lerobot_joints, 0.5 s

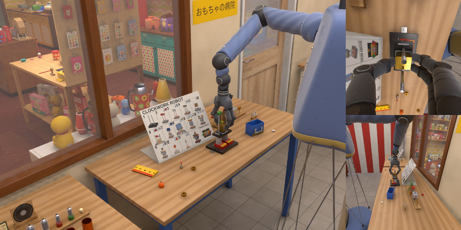R joints 93 46 -119 123 -66 -12 2, 580 -239 142, 0 1 -100, -95 31 0, 35, tips 0 -29 176, 15 28 178, -15 28 178. Torso joints 882. Base. Camera 20 1373 1000, 43 -80 -42, -89 -46 -5
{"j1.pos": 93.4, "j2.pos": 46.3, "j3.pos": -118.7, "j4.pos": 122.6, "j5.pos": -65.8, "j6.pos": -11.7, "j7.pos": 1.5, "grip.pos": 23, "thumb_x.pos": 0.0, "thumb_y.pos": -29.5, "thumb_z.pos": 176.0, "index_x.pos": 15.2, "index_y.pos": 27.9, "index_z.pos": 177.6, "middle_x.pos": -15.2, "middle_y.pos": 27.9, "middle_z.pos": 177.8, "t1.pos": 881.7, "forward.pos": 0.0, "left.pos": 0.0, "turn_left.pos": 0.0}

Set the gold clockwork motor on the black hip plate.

{"j1.pos": 92.5, "j2.pos": 46.1, "j3.pos": -118.7, "j4.pos": 121.9, "j5.pos": -65.3, "j6.pos": -12.2, "j7.pos": 1.0, "grip.pos": 13, "thumb_x.pos": 0.0, "thumb_y.pos": -17.1, "thumb_z.pos": 172.3, "index_x.pos": 15.2, "index_y.pos": 18.1, "index_z.pos": 174.7, "middle_x.pos": -15.2, "middle_y.pos": 17.9, "middle_z.pos": 175.1, "t1.pos": 881.8, "forward.pos": 0.0, "left.pos": 0.0, "turn_left.pos": 0.0}
